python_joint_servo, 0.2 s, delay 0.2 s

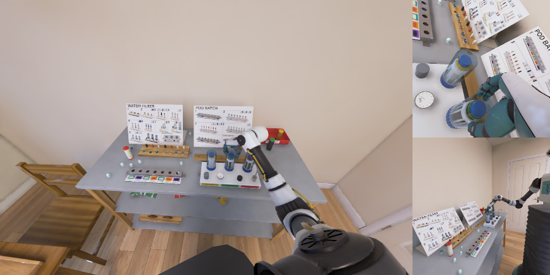R joints 17 33 100 44 -80 -15, 507 -365 151, 0 -2 -100, 93 37 -1, 49, tips 15 15 125, 24 79 125, 6 78 126, -10 41 57, -22 41 52. Torso joints 461. Base. Head -22 40. Camera 70 -38 723, 71 -29 -64, -38 -93 0
arm.servo_j([0.303, 0.581, 1.750, 0.770, -1.403, -0.255])
arm.gripper.move(0.049)
arm.move_thumb(0.015, 0.015, 0.125)
arm.move_index(0.024, 0.079, 0.125)
arm.move_middle(0.006, 0.078, 0.126)
arm.move_ring(-0.010, 0.041, 0.057)
arm.move_little(-0.022, 0.041, 0.052)
torso.move(0.461)
base.move(0.000, 0.000, 0.000)
head.move(-0.386, 0.698)

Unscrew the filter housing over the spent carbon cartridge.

arm.servo_j([0.614, 0.565, 1.327, 1.144, -1.789, -1.197])
arm.gripper.move(0.034)
arm.move_thumb(0.016, 0.051, 0.115)
arm.move_index(0.022, 0.059, 0.122)
arm.move_middle(0.006, 0.058, 0.119)
arm.move_ring(-0.010, 0.042, 0.057)
arm.move_little(-0.022, 0.042, 0.051)
base.move(0.000, 0.000, -0.001)
head.move(-0.387, 0.698)
